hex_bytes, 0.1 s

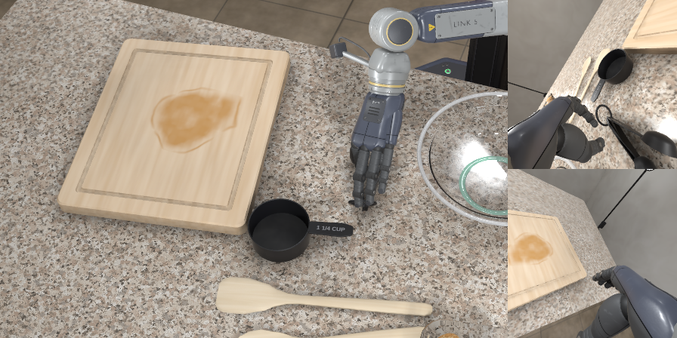R -179 1008 1338, 0 100 0, -93 0 -36, 96, tips 15 -12 123, 21 106 124, 4 106 125, -13 107 122, -28 104 102. L 91 1174 878, 21 97 -13, 54 0 84, 56, tips 19 -33 125, 21 -69 126, 4 -139 114, -16 -134 108, -36 -120 89. Camera 1264, -9 80 60, 99 11 0

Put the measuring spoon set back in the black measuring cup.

80080080080080080000080080080080080080080080080080080080080080080080F7EB80380086A8BF6AD800800800800800800800800800800800800800800800
